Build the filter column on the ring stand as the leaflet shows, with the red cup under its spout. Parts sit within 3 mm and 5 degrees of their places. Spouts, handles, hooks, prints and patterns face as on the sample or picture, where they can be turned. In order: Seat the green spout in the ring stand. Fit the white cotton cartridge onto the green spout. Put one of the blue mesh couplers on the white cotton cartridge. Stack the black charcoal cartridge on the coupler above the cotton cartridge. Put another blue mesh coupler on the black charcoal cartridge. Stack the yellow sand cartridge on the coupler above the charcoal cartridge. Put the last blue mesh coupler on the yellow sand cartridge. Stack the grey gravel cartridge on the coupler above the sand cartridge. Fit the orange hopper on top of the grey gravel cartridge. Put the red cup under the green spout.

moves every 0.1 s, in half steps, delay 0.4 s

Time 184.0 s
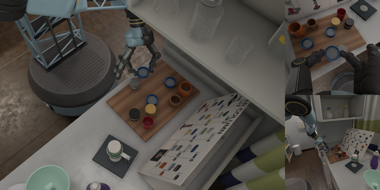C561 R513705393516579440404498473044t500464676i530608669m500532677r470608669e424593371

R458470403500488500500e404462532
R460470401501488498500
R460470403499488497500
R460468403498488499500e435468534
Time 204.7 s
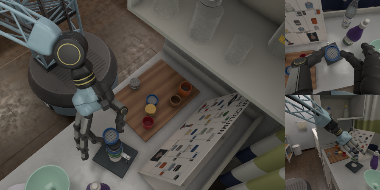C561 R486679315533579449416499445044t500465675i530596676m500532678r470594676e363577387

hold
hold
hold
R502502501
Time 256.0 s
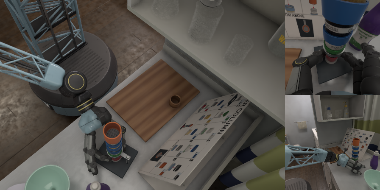C561 R488715312552550431423493437037t500468675i530595677m500528678r470595676e355620380

R500502500
hold
R500500500
hold
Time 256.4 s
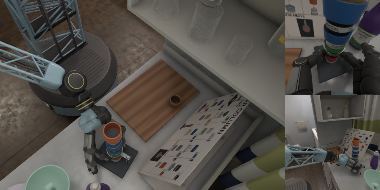C561 R488715313552550431423493437037t500468675i530595677m500528678r470595676e355620380

Rt500505499m500492498
Rt500502500m500497500
R500502500t500499500m500501500
R500500500
Rt500499500m500501500
R500496500t500499500
Rt500497500m500503500
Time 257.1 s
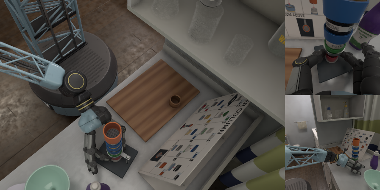C561 R487715313552550431423493437037t500468676i530595677m500529678r470595676e355620380

R500496500t500492500i500510495m500508500r500510495
R499496502t500490500i500517491m500510500r500517491
R495498509t500492500i500521487r500519489
R488498517i500519487r500516489
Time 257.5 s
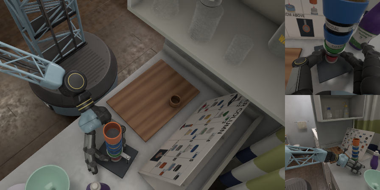C561 R487715313552550431423493437040t500467676i530595677m500530678r470595676e355620380

R479498531t500498500r500512491
R470496543i500509493r500510492
R463488551r500507494
R461480552501500503500
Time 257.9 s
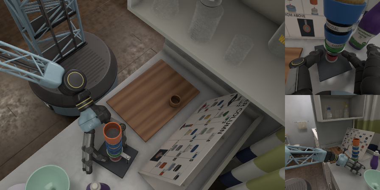C561 R487715314552550431423493437058t500458676i530612667m500540678r470612667e354620381

R460468554505500504500i500502498e465452528
R461456556505500504500
R466456549505500504500i500503497
R473466535
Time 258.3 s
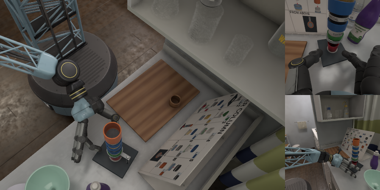C561 R479713323552550431423493437060t500457676i530622659m500541678r470623658e348618385

R485480520
R490488511502500501500
hold
hold
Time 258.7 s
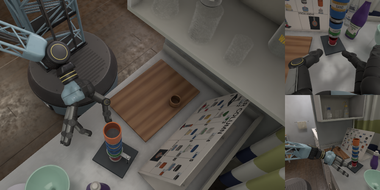C561 R471704334550554432423492437060t500457676i530622659m500541678r470624657e341606391

hold
hold
hold
hold
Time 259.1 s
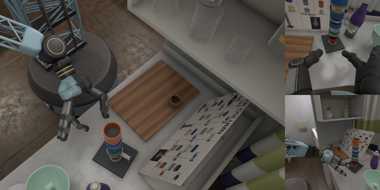C561 R470702337550554433423493437060t500457676i530622659m500541678r470624657e339601393

hold
hold
hold
hold
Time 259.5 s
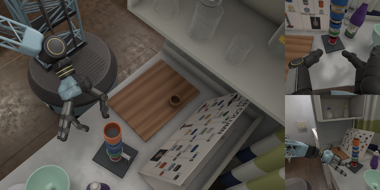C561 R470702337550555433423493437060t500457676i530622659m500541678r470624657e339601393

hold
hold
hold
hold
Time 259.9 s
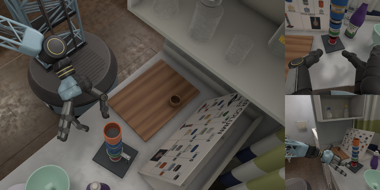C561 R470702337550555433423493437060t500457676i530622659m500541678r470624657e339601393

done
